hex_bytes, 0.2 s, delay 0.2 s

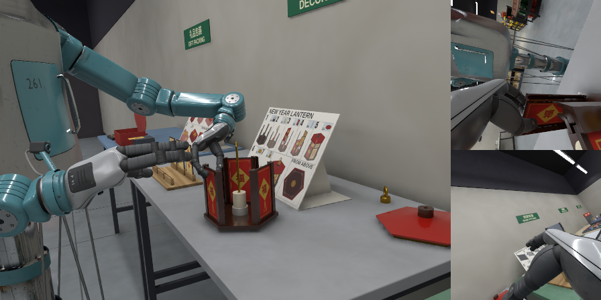R -105 120 546, 76 13 64, 62 -43 -66, 96, tips 15 -12 123, 21 106 124, 4 106 125. L -53 238 923, 15 81 -57, 93 9 37, 20, tips 15 -30 124, 21 -64 125, 4 -64 125. Base. Camera 385, -1 19 98, 100 7 0

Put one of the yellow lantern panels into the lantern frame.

8008008008008008000008008008008008008008008008007A18426FE79C7F2777C657FE80E7FF8007F48008007F4800800800800
